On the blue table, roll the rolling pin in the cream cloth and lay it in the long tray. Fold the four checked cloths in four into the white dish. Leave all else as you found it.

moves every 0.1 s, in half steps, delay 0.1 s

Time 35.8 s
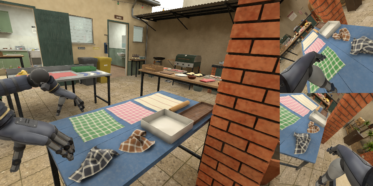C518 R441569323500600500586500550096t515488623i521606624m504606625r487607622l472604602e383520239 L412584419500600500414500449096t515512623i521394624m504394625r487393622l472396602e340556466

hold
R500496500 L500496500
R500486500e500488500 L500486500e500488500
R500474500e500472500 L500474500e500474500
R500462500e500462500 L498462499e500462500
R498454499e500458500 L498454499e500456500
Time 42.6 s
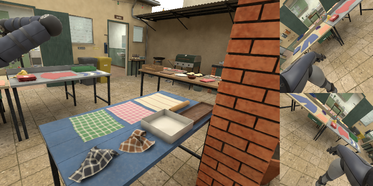C518 R300529476500600500435500576096t515488623i521606624m504606625r487607622l472604602e393480434 L211544430500600500565500424096t515512623i521394624m504394625r487393622l472396602e177516350

B500500506
hold
R500500500 L500500500
hold
hold
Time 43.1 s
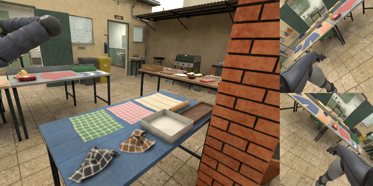C518 R298529476500600500434500575096t515488623i521606624m504606625r487607622l472604602e393480435 L210544429500600500566500425096t515512623i521394624m504394625r487393622l472396602e178516348

B501500500
B508500500
B519500499
B532500498
B543500498
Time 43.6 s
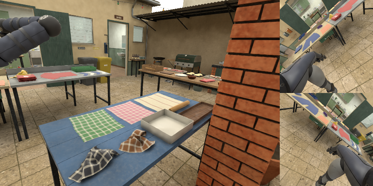C518 R294529480500600500434499575096t515488623i521606624m504606625r487607622l472604602e388480441 L206544434500600500566501425096t515512623i521394624m504394625r487393622l472396602e172516355

B552500498
B558500497
B562500496
B562500496
B560500497
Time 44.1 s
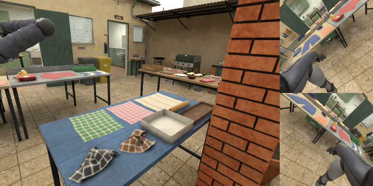C518 R274529506500600500435500576096t515488623i521606624m504606625r487607622l472604602e368480464 L185544460500600500565500424096t515512623i521394624m504394625r487393622l472396602e151516380

B555500497
B547500497
B537500498
B526500499
B513500500
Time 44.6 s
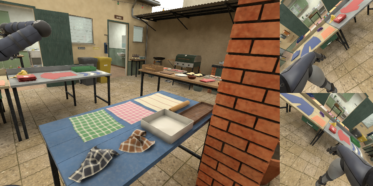C518 R259530525500600499435501576096t515488623i521606624m504606625r487607622l472604602e353480481 L170545479500600500565500424096t515512623i521394624m504394625r487393622l472396602e136516399

B504500498
B504500494
B509500487
B515500479
L496504509 B520499472
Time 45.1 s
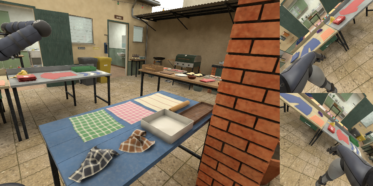C518 R262529527500600500438500579096t515488623i521606624m504606625r487607622l472604602e353480482 L171544485500600500562500421096t515512623i521394624m504394625r487393622l472396602e134516407

R500504506 B524499466
B528499461
B533499455
B537498448
B540498443
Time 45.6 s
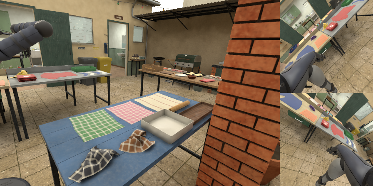C518 R275529539500600500452500588096t515488623i521606624m504606625r487607622l472604602e358480479 L178544513500600500548500412096t515512623i521394624m504394625r487393622l472396602e129516442

R500502504 B544497440
L503500503 B547497435
L504500502 B549497431
B552496428
B554496425
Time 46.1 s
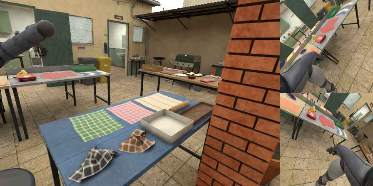C518 R299529554500600500476500597096t515488623i521606624m504606625r487607622l472604602e363481474 L199544554500600500524500403096t515512623i521394624m504394625r487393622l472396602e133516498

B556496423
B557496422
B558495419
B559495418
B559495419
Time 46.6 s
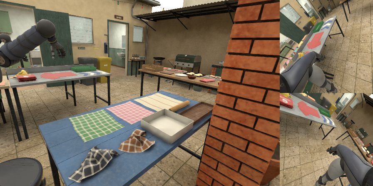C518 R334529563500600500510500599096t515488623i521606624m504606625r487607622l472604602e368481467 L240544597500600500490500401096t515512623i521394624m504394625r487393622l472396602e156516561

R503500499 B558495420
B558495420
B557495422
B555495424
B553495427
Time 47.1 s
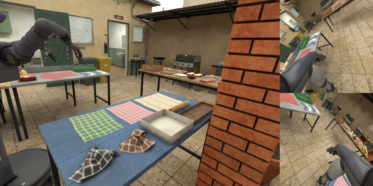C518 R365529561500600500538500593096t515488623i521606624m504606625r487607622l472604602e370481458 L284544620500600500462500407096t515512623i521394624m504394625r487393622l472396602e198516613

B551496431
B549496435
B546496438
B542497442
B539497449
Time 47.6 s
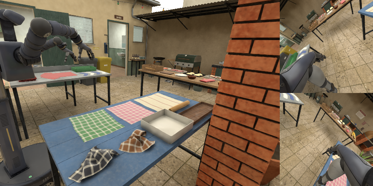C518 R392529552500600500560500580096t515488623i521606624m504606625r487607622l472604602e370481451 L329544630500600500440500420096t515512623i521394624m504394625r487393622l472396602e243516645

B535497454
R498498499 B531498460
B526498468
L496498500 B522499474
B518499480
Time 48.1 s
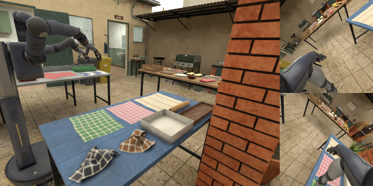C518 R407529542500600500573500569096t515488623i521606624m504606625r487607622l472604602e369481447 L357544629500600500428500431096t515512623i521394624m504394625r487393622l472396602e275516659

R496498500 B513499485
R497500503 B508499490
R497500501 B504499495
B504499498
B509499499
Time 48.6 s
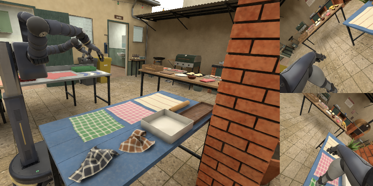C518 R410529542500600500575500566096t515488623i521606624m504606625r487607622l472604602e370480447 L363544630500600500425500433096t515512623i521394624m504394625r487393622l472396602e283516662

B517499499
L505504504 B525499502
B532500507
B539500510
B546500510
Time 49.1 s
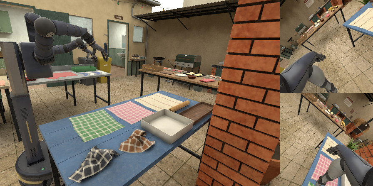C518 R422529549500600500576500565096t515488623i521606624m504606625r487607622l472604602e380480455 L376544638500600500424500435096t515512623i521394624m504394625r487393622l472396602e296516672

B552501510
B556501510
B561501507
B565502506
B567502506
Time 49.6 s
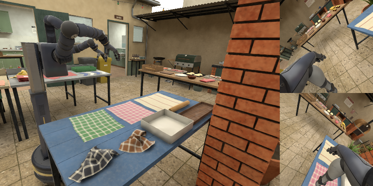C518 R446529571500600500575500566096t515488623i521606624m504606625r487607622l472604602e405480477 L400544660500600500425500434096t515512623i521394624m504394625r487393622l472396602e320516693

B568502504
B570502502
B570502501
B569502500
B567502499
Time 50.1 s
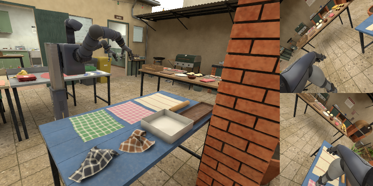C518 R475529598500600500575500567096t515488623i521606624m504606625r487607622l472604602e435480504 L428544686500600500426500433096t515512623i521394624m504394625r487393622l472396602e347516718

B564501497
B561501496
B557501497
B552501498
B546501498
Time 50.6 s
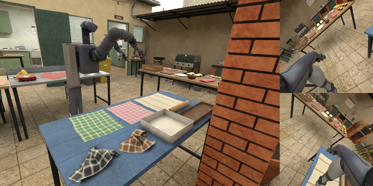C518 R502530622500600500575500566096t515488623i521606624m504606625r487607622l472604602e459480526 L454545710500600500425500433096t515512623i521394624m504394625r487393622l472396602e372516740

B539501498
B532501498
B526501497
B518501497
B510501498
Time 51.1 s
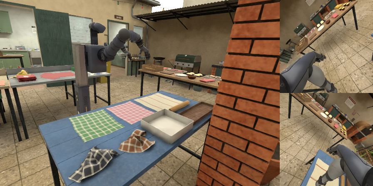C518 R512530631500600500575500566096t515488623i521606624m504606625r487607622l472604602e471480537 L465545719500600500425500434096t515512623i521394624m504394625r487393622l472396602e384516752

hold
hold
hold
hold
hold
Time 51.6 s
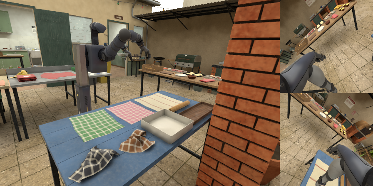C518 R512529631500600500575500566096t515488623i521606624m504606625r487607622l472604602e472480537 L466544719500600500425500434096t515512623i521394624m504394625r487393622l472396602e385516752

hold
hold
hold
hold
hold
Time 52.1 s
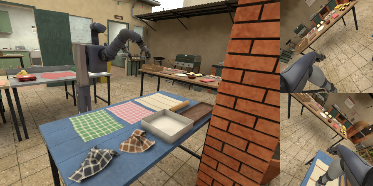C518 R512529631500600500575500566096t515488623i521606624m504606625r487607622l472604602e472480537 L465544719500600500425500434096t515512623i521394624m504394625r487393622l472396602e385516752

B503500500
B513500500
B528500499
B542500494
B549499492
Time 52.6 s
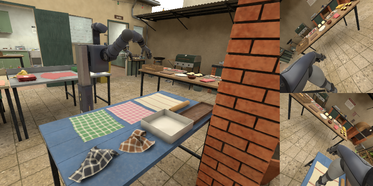C518 R519529640500600500574499567096t515488623i521606624m504606625r487607622l472604602e481480546 L471544727501600500426501433096t515512623i521394624m504394625r487393622l472396602e392516760

B548499493
B540499494
B526499495
B510499496
B501499495
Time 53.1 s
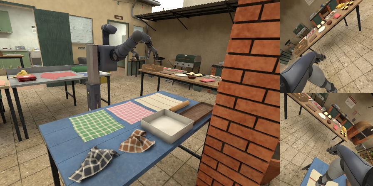C518 R535530651499600500575501566096t515488623i521606624m504606625r487607622l472604602e493480556 L488545740500600500425499434096t515512623i521394624m504394625r487393622l472396602e407516772

B501499492
B503499485
B505499478
B506499471
R501500498 L501500498 B507499464
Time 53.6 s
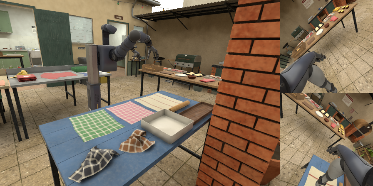C518 R536530642500600500580500561096t515488623i521606624m504606625r487607622l472604602e488480551 L496545734500600500421500439096t515512623i521394624m504394625r487393622l472396602e418516772

L498498495 B508499457
R498498495 L500498496 B509498452
B510498447
B511498442
B512498438
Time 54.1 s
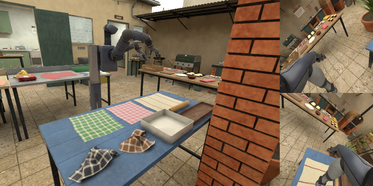C518 R537529618500600500590500544096t515488623i521606624m504606625r487607622l472604602e473480538 L516544716500600500410500456096t515512623i521394624m504394625r487393622l472396602e447516769

B513498434
R497500497 L499498497 B513498431
R499500497 B514498427
B515498424
B515498422
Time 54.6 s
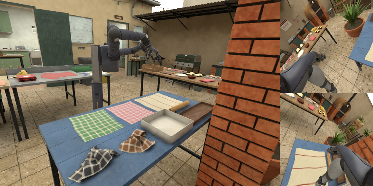C518 R530529581500600500599500514096t515488623i521606624m504606625r487607622l472604602e448481526 L540544681500600500401500486096t515512623i521394624m504394625r487393622l472396602e487516754

B515498421
L498500499 B515498420
B515498419
B515498419
B515497419
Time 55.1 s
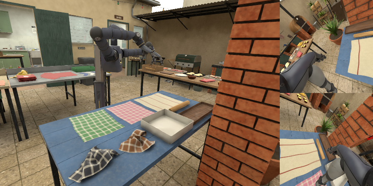C518 R512529548500600500598500483096t515488623i521606624m504606625r487607622l472604602e416481521 L553544639500600500401500517096t515512623i521394624m504394625r487393622l472396602e525516726

B515497420
B515497423
B514498426
B513498428
B512497429
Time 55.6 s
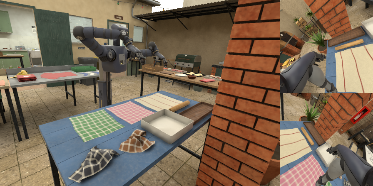C518 R487529523500600500589500454096t515488623i521606624m504606625r487607622l472604602e387481526 L552544598500600500411500546096t515512623i521394624m504394625r487393622l472396602e551516689

B512497432
B511498437
B510498443
B510498447
B509498452
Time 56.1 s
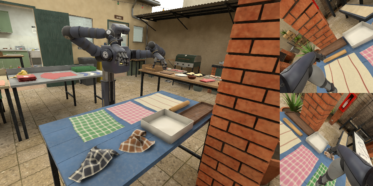C518 R464529510500600500577500436096t515488623i521606624m504606625r487607622l472604602e364481536 L544544570500600500423500564096t515512623i521394624m504394625r487393622l472396602e564516655

R502500501 B507498458
L501500503 B506498464
B505498469
B504498475
B502498480
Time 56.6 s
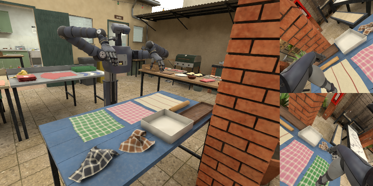C518 R449529505500600500568500427096t515488623i521606624m504606625r487607622l472604602e354481543 L536544554500600500432500573096t515512623i521394624m504394625r487393622l472396602e567516635

B501498486
R503498503 L501498503
hold
R502500501
hold
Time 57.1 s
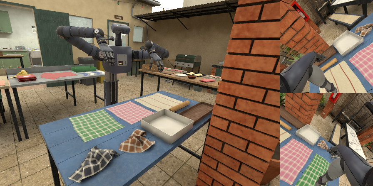C518 R447529505500600500567500425096t515488623i521606624m504606625r487607622l472604602e353480545 L535544552500600500433500574096t515512623i521394624m504394625r487393622l472396602e567516633

hold
L506502500t500497501i500503501m500503500r500503500l500502501 B500500500
L515506500t500489501i500511501m500512500r500512500l500509504
L530512500t500488501i500511501m500512500r500512500l500508504
L544520499498500499500t500496501i500503500m500501500r500507500
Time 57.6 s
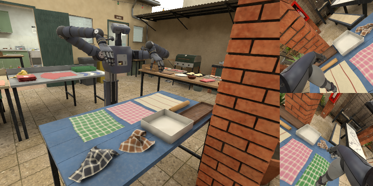C518 R447529505500600500566500425096t515488623i521606624m504606625r487607622l472604602e352480545 L538546552500600500433500575083t515502625i521405626m504404625r488404622l472403606e568517634

L559528499t500484501i500510500m500504500r500503500l500503502
L568534498499498497500t500495500i500502500m500502500
L571540497499498497500t500482500i500509501m500507500
L569542497496500498500t500506499i500497500m500501500
L567544496t500508499
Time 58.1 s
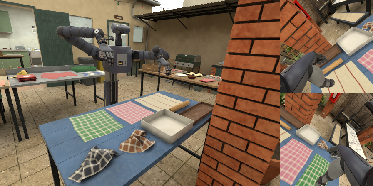C518 R447529505500600500567500425096t515488623i521606624m504606625r487607622l472604602e352480545 L556555551501600499433502574064t515489626i521412626m504408625r488406622l472406607e571524643

L564544497
L561546495499498497500e504516521
L557548494497498497500
L555550493
L552552494497500497500
